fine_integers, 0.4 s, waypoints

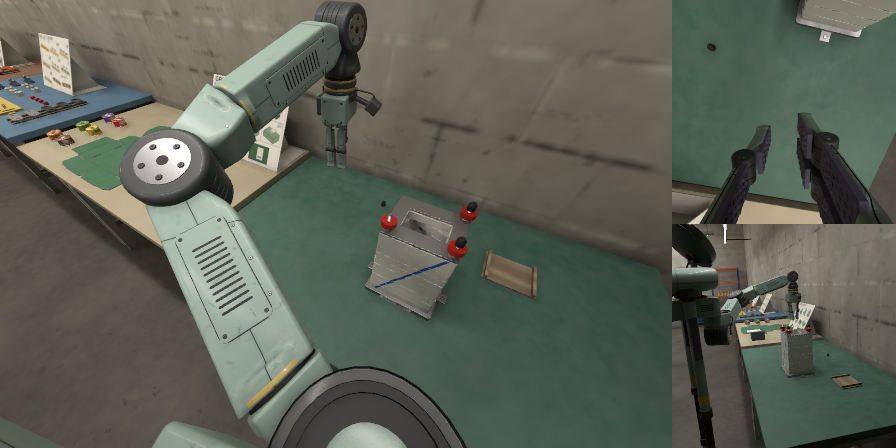R 744 164 266, 0 0 -100, -100 6 0, 26. Base. Camera 233 23 572, 67 20 -71, 28 -96 0
74391,16386,26594,21572,-22824,52,2587,0,0,0

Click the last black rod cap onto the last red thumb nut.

82895,10469,16557,21893,-22516,37,2587,0,0,0
